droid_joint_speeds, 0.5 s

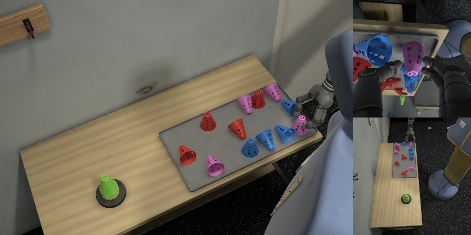R joints 62 95 -126 103 -10 18 -57, 330 -635 66, 26 46 -85, -87 50 1, 49, tips 0 -37 177, 15 35 178, -15 35 179. Torso joints 894. Base. Camera 55 487 1570, 39 -45 -80, -82 -57 -8

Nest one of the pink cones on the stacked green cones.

[0.00, 0.00, 0.00, 0.00, 0.00, 0.00, 0.00, 0.74, 0.000, 0.011, -0.001, 0.000, -0.012, -0.002, 0.000, -0.012, -0.002, 0.000, 0.000, 0.000, 0.000]
